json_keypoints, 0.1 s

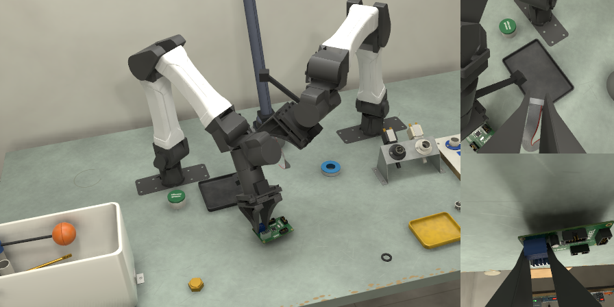R 352 -144 37, 58 9 -81, -20 98 -4, 20. L 217 -82 216, -36 -55 -75, -72 68 -14, 16. Camera 1252 -405 984, -77 18 -61, 28 96 -8
{"right": {"points": [283.1, -154.1, 134.4, 356.5, -163.4, 37.9, 348.4, -124.1, 36.3]}, "left": {"points": [260.8, -16.1, 306.1, 204.2, -69.5, 213.0, 230.0, -93.7, 218.1]}}

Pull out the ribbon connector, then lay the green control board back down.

{"right": {"points": [285.3, -152.3, 122.8, 358.2, -158.2, 26.5, 353.9, -128.4, 26.1]}, "left": {"points": [244.2, -32.0, 305.5, 188.0, -82.8, 211.6, 206.0, -101.0, 214.2]}}
